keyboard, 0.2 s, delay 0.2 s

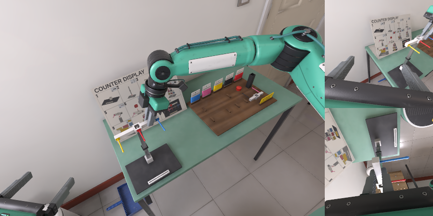R -97 462 366, -31 94 -16, 48 1 -88, 13. L -342 415 154, 8 40 91, 99 9 -13, 110. Base. Camera 1515, -8 74 67, 99 11 0

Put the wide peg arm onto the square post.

R> f30 x13
